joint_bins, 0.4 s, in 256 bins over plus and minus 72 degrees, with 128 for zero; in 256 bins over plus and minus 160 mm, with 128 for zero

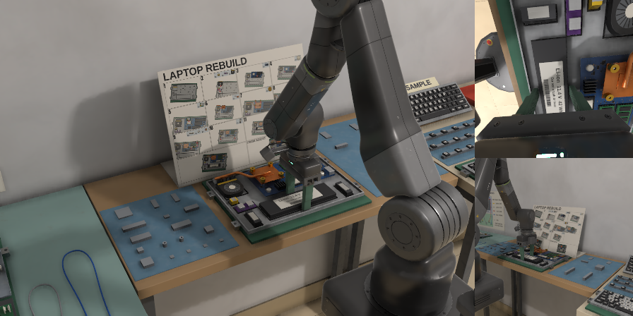R joints -12 38 111 0 32 -78, 435 15 26, -1 0 -100, 100 1 -1, 61. Torso joints 433. Base. Camera -507 653 835, 76 -38 -52, -45 -89 -1

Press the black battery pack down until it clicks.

128 127 128 128 128 127 161 128 128 128 128
